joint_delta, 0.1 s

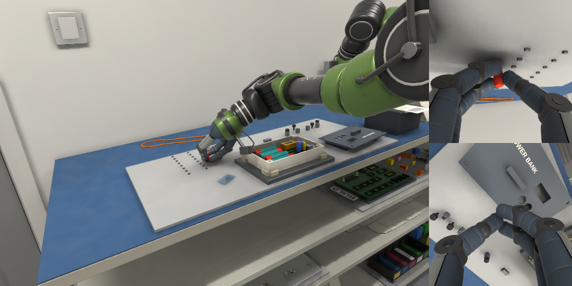R joints -32 -12 116 -34 -83 -121, 395 -98 105, 0 0 -100, -87 48 0, 0, tips 0 -6 145, 12 4 146, -12 3 146. L joints -8 -13 93 -62 -75 -45, 475 306 30, 56 26 -79, -19 96 18, 2, tips 0 10 145, 12 -7 145, -12 -11 147. Torso joints 740. Base. Camera -104 566 308, 84 -41 -36, -46 -89 -7

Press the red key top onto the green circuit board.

Rt500503499i500498500m500498499 L501500502501499497498t500494498i500500500m500509497 B500500500
